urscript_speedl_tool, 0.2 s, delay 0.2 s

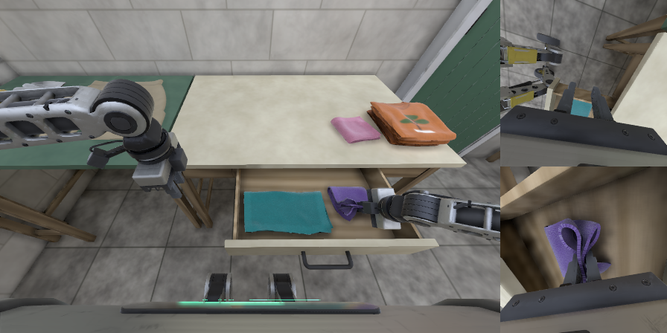R 382 539 244, 0 90 44, 1 44 -90, 10. L -173 343 207, 0 100 0, -8 0 100, 30. Base. Head 0 52. Camera 1238, 0 79 62, 100 0 0

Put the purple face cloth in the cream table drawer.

speedl(in_tool([0.000, 0.020, 0.004, -0.21, -0.01, 0.00]), a=5) # right
rq_move(242) # right
speedl(in_tool([0.000, 0.000, 0.000, 0.00, 0.00, 0.00]), a=5) # left
rq_move(185) # left
set_base([0.000, 0.000, 0.00])
set_head([0.00, 0.00])
